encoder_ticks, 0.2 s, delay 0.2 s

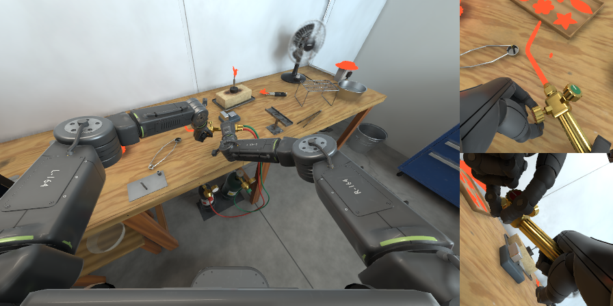R joints 77 4 -114 61 -8 -56 99, 716 12 861, 70 -16 -70, 71 30 64, 0, tips -8 21 100, 16 27 63, 8 29 51, -8 27 53, -16 25 53. L joints 86 22 -101 66 76 -64 140, 669 95 869, 26 -59 -76, -20 -81 55, 0, tips 8 -32 102, 14 -47 103, 5 -38 57, -9 -34 52, -18 -33 47. Torso joints 690. Base. Head 0 49. Camera 134 1 1357, 66 0 -75, 0 -100 0
2922,2099,746,2744,1959,1410,3177,0,-8,21,100,16,27,63,8,29,51,-8,27,53,-16,25,53,3025,2296,895,2802,2909,1320,3636,0,8,-32,102,14,-47,103,5,-38,57,-9,-34,52,-18,-33,47,690,0,0,2048,2049,2601

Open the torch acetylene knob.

2924,2099,744,2748,1958,1408,3174,0,-8,21,100,16,26,59,8,31,52,-9,30,49,-15,26,50,3026,2296,894,2802,2909,1318,3636,24,13,-13,105,12,-64,105,5,-37,63,-9,-34,54,-18,-33,49,690,0,0,2048,2049,2601
